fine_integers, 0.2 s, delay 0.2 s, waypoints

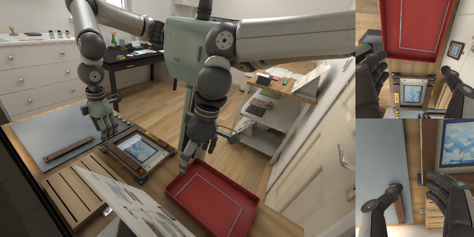R 519 -99 73, 0 1 -100, -1 100 1, 46, tips 0 -32 145, 23 30 147, 0 31 147, -23 30 147. L 443 273 143, 1 0 -100, 100 1 1, 105, tips 0 62 145, 23 -60 147, 0 -61 146, -23 -60 147. Base. Camera 763 404 498, -69 -46 -56, -60 79 11
51905,-9928,7251,222,-31367,-123,4551,0,-3230,14519,2303,3020,14672,0,3091,14720,-2303,3005,14689,44304,27266,14322,22067,22212,63,10496,0,6191,14530,2303,-6005,14709,0,-6076,14648,-2303,-6003,14700,0,0,0

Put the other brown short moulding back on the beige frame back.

60210,-14367,6913,325,-31399,102,4636,0,-3261,14517,2303,3039,14665,0,3110,14713,-2303,3091,14682,44280,27284,14314,22067,22213,60,10512,0,6231,14521,2303,-6044,14702,0,-6071,14725,-2303,-6042,14693,22,-48,-3
